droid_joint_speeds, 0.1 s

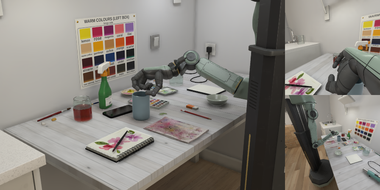R joints -46 -14 128 42 -61 3, 240 423 145, -38 59 -71, 62 73 27, 14, tips 22 33 129, 23 79 131, 8 53 89, -13 49 79. Torso joints 611. Base. Camera -1018 731 557, 92 -23 -31, -25 -97 -2

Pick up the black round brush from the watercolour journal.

[-0.81, 0.01, 0.07, -0.80, 0.18, 0.68, 0.88, 0.000, 0.000, 0.000, 0.000, 0.000, 0.000, 0.000, 0.000, 0.000, 0.000, 0.000, 0.000, 0.000, 0.000, 0.000, 0.00]
